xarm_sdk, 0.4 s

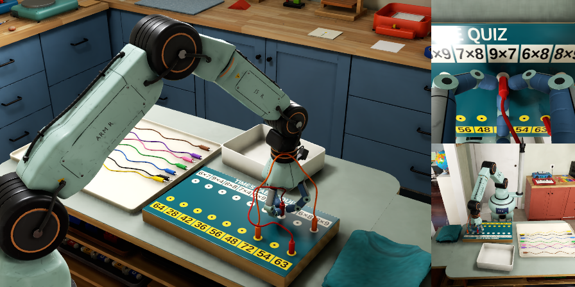R 501 -209 856, 0 0 -100, -55 -84 0, 17, tips 0 -16 133, 14 8 132, -14 8 133. Base. Camera -496 -724 1669, 71 50 -49, 57 -82 -2
arm.set_servo_cartesian([501.1, -209.4, 856.5, -179.9, -0.2, -33.0])
arm.set_gripper_position(101)
arm.move_thumb(0.0, -16.4, 132.7)
arm.move_index(14.2, 8.2, 132.4)
arm.move_middle(-14.1, 8.3, 132.5)
base.move(0.0, 0.0, 0.0)

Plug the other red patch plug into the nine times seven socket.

arm.set_servo_cartesian([502.2, -208.8, 876.4, -179.9, -0.1, -32.9])
arm.set_gripper_position(93)
arm.move_thumb(0.0, -16.1, 132.7)
arm.move_index(13.7, 8.2, 132.9)
arm.move_middle(-13.9, 7.3, 132.5)
base.move(0.1, -0.1, 0.0)
